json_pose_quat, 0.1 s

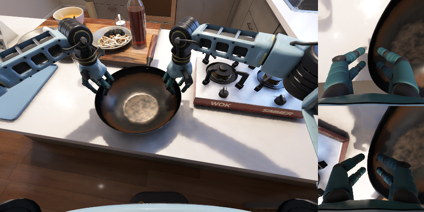R 521 -70 85, 0 0 -100, -27 96 0, 26, tips 18 -21 131, 19 21 131, -19 21 131, -19 -21 131. L 516 229 86, 0 0 -100, -24 -97 0, 25, tips 19 21 131, 19 -21 131, -19 -21 131, -19 21 131. Base. Head 0 55. Camera 127 1 523, 57 0 -82, 0 -100 0
{"right": {"position": [0.521, -0.070, 0.085], "rotation": [0.001, 0.136, -0.991, 0.002], "gripper": 0.026, "thumb": [0.018, -0.021, 0.131], "index": [0.019, 0.021, 0.131], "middle": [-0.019, 0.021, 0.131], "ring": [-0.019, -0.021, 0.131]}, "left": {"position": [0.516, 0.229, 0.086], "rotation": [0.001, 0.993, -0.120, 0.000], "gripper": 0.025, "thumb": [0.019, 0.021, 0.131], "index": [0.019, -0.021, 0.131], "middle": [-0.019, -0.021, 0.131], "ring": [-0.019, 0.021, 0.131]}, "base": [0.000, 0.000, 0.000], "head": [0.001, 0.960]}

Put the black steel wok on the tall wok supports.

{"right": {"gripper": 0.024, "thumb": [0.018, -0.019, 0.131], "index": [0.019, 0.019, 0.131], "middle": [-0.019, 0.018, 0.131], "ring": [-0.019, -0.018, 0.131]}, "left": {"position": [0.517, 0.228, 0.086], "gripper": 0.023, "thumb": [0.019, 0.018, 0.131], "index": [0.019, -0.018, 0.131], "middle": [-0.019, -0.018, 0.131], "ring": [-0.019, 0.018, 0.131]}}
